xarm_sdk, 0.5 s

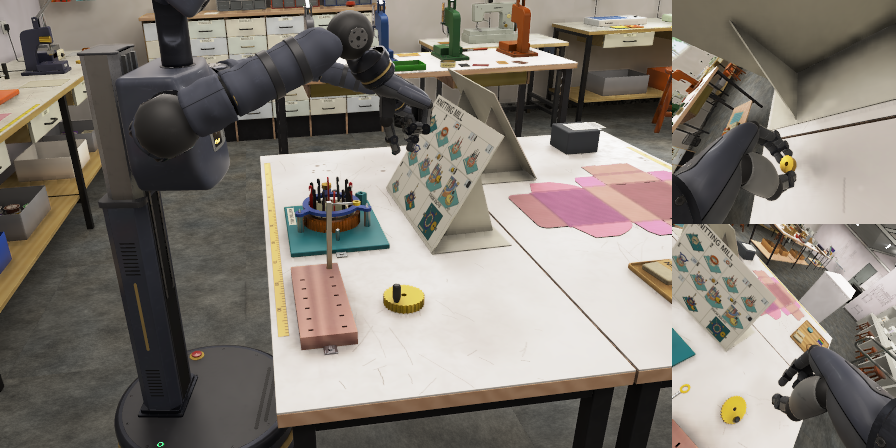R 547 -374 318, 0 0 -100, 91 42 0, 4, tips 15 33 125, 16 61 125, 6 43 74, -10 40 66, -21 39 59. L 642 562 41, 0 1 -100, -80 -59 0, 18, tips 15 -31 124, 24 -65 125, 6 -63 125, -10 -41 58, -21 -40 52. Base. Camera 480 -1386 629, -5 91 -41, 100 4 -3
right.set_servo_cartesian([546.7, -374.3, 317.8, -179.9, 0.2, 115.0])
right.set_gripper_position(36)
right.move_thumb(15.0, 32.9, 124.7)
right.move_index(15.7, 60.8, 125.5)
right.move_middle(6.4, 43.3, 74.0)
right.move_ring(-10.1, 40.2, 65.8)
right.move_little(-21.2, 39.5, 59.3)
left.set_servo_cartesian([641.7, 561.8, 41.3, -179.8, 0.3, -53.5])
left.set_gripper_position(157)
left.move_thumb(15.1, -31.2, 123.9)
left.move_index(24.0, -64.6, 125.2)
left.move_middle(5.9, -63.4, 124.8)
left.move_ring(-9.6, -40.8, 57.7)
left.move_little(-21.4, -40.1, 52.2)
base.move(0.0, 0.0, 0.0)

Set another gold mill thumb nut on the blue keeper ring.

right.set_servo_cartesian([546.0, -374.5, 318.1, -180.0, 0.2, 115.0])
right.set_gripper_position(38)
right.move_thumb(15.0, 32.3, 124.8)
right.move_index(15.0, 61.2, 125.5)
right.move_middle(6.4, 43.2, 74.0)
right.move_ring(-10.2, 40.8, 65.0)
right.move_little(-21.5, 39.6, 58.7)
left.set_servo_cartesian([586.8, 437.1, 65.8, -180.0, -0.1, -73.1])
left.set_gripper_position(29)
left.move_thumb(15.2, -40.2, 121.9)
left.move_index(22.9, -57.8, 123.2)
left.move_middle(5.6, -59.2, 122.8)
left.move_ring(-10.5, -43.4, 55.5)
left.move_little(-21.5, -41.3, 50.9)
